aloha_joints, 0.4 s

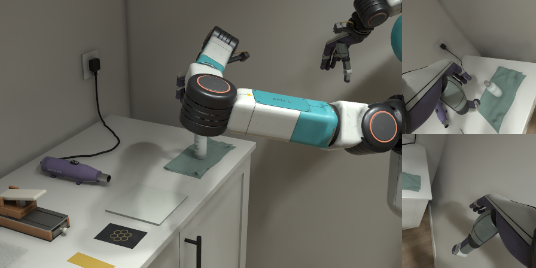R joints 155 18 -119 116 -79 62 -91, 451 20 1116, 0 0 -100, 100 0 0, 93, tips 15 -10 122, 21 103 119, 4 105 123, -13 105 119, -28 101 98. L joints -22 102 40 114 74 -68 51, 516 404 1048, 6 1 -100, -96 -26 -6, 52, tips 15 -14 122, 21 -81 123, 4 -81 123, -13 -81 120, -27 -83 106. Torso joints 328. Camera -823 883 1565, 86 -32 -39, -34 -94 1
[-0.386, 1.789, 0.697, 1.982, 1.298, -1.191, 0.889, 0.56, 0.015, -0.014, 0.122, 0.021, -0.081, 0.123, 0.004, -0.081, 0.123, -0.013, -0.081, 0.120, -0.027, -0.083, 0.106, 2.710, 0.319, -2.074, 2.025, -1.373, 1.086, -1.580, 1.00, 0.015, -0.010, 0.122, 0.021, 0.103, 0.119, 0.004, 0.105, 0.123, -0.013, 0.105, 0.119, -0.028, 0.101, 0.098, 0.328]

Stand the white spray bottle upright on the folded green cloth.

[-0.332, 1.733, 0.704, 2.002, 1.308, -1.256, 0.842, 0.56, 0.015, -0.014, 0.122, 0.021, -0.082, 0.123, 0.004, -0.081, 0.123, -0.013, -0.082, 0.120, -0.027, -0.083, 0.106, 2.711, 0.320, -2.075, 2.027, -1.374, 1.086, -1.578, 1.00, 0.015, -0.010, 0.122, 0.021, 0.103, 0.119, 0.004, 0.105, 0.123, -0.013, 0.105, 0.119, -0.028, 0.101, 0.098, 0.328]
